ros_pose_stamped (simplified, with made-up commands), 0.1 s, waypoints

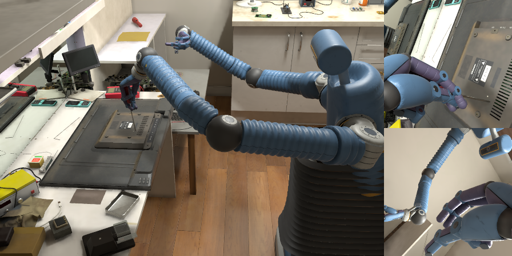R 849 -432 301, 52 84 14, -85 53 0, 34, tips 15 17 144, 24 66 142, 7 66 142, -8 32 70. L 945 36 194, -2 19 -98, -91 40 9, 0, tips 16 -48 143, 24 -38 140, 6 -46 142, -9 -36 58. Camera 533 1428 952, 10 -85 -52, -99 -10 -3
right_pose: {position: {x: 0.8492, y: -0.4316, z: 0.3013}, orientation: {x: -0.318, y: 0.572, z: 0.366, w: 0.661}}
right_gripper: {position: 0.0345}
right_thumb: {thumb_x: 0.0151, thumb_y: 0.0166, thumb_z: 0.1444}
right_index: {index_x: 0.0236, index_y: 0.0662, index_z: 0.1423}
right_middle: {middle_x: 0.0067, middle_y: 0.0660, middle_z: 0.1417}
right_ring: {ring_x: -0.0084, ring_y: 0.0316, ring_z: 0.0700}
left_pose: {position: {x: 0.9452, y: 0.0357, z: 0.1945}, orientation: {x: -0.539, y: 0.837, z: 0.086, w: 0.045}}
left_gripper: {position: 0.0000}
left_thumb: {thumb_x: 0.0157, thumb_y: -0.0479, thumb_z: 0.1429}
left_index: {index_x: 0.0242, index_y: -0.0378, index_z: 0.1405}
left_middle: {middle_x: 0.0059, middle_y: -0.0457, middle_z: 0.1422}
left_ring: {ring_x: -0.0089, ring_y: -0.0360, ring_z: 0.0576}

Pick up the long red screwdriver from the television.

right_pose: {position: {x: 0.8488, y: -0.4318, z: 0.3002}, orientation: {x: -0.318, y: 0.572, z: 0.366, w: 0.661}}
right_thumb: {thumb_x: 0.0153, thumb_y: 0.0167, thumb_z: 0.1444}
right_index: {index_x: 0.0236, index_y: 0.0663, index_z: 0.1423}
right_middle: {middle_x: 0.0066, middle_y: 0.0656, middle_z: 0.1419}
right_ring: {ring_x: -0.0083, ring_y: 0.0314, ring_z: 0.0698}
left_pose: {position: {x: 0.9471, y: 0.0358, z: 0.1945}, orientation: {x: -0.542, y: 0.836, z: 0.063, w: 0.060}}
left_thumb: {thumb_x: 0.0147, thumb_y: -0.0669, thumb_z: 0.1370}
left_index: {index_x: 0.0186, index_y: -0.0286, index_z: 0.1354}
left_middle: {middle_x: 0.0045, middle_y: -0.0284, middle_z: 0.1338}
left_ring: {ring_x: -0.0088, ring_y: -0.0358, ring_z: 0.0582}
